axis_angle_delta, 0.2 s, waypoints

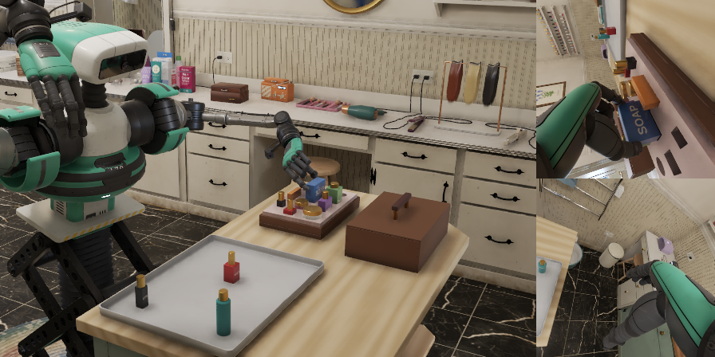R 464 -354 429, 0 0 -100, 98 -21 0, 96, tips 15 -12 123, 21 106 124, 4 106 125, -13 107 122, -28 104 102. L 395 473 92, 79 12 -61, -17 99 -1, 43, tips 15 -10 125, 15 -91 127, 6 -45 63, -10 -43 56, -22 -42 51. Base. Camera 1370 -953 691, -59 74 -32, 78 63 1

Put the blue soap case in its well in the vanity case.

right position: 0.0 0.0 0.0
left position: 0.0 0.1 -0.5; rotation: 0.51 -0.85 0.13 0.1; gripper: 2.7; thumb: 0.2 -3.2 -0.6; index: 0.2 3.2 -0.2; middle: 0.0 0.0 0.0; ring: 0.0 0.1 0.0; little: 0.0 0.0 0.0
base: 0.0 0.0 0.0
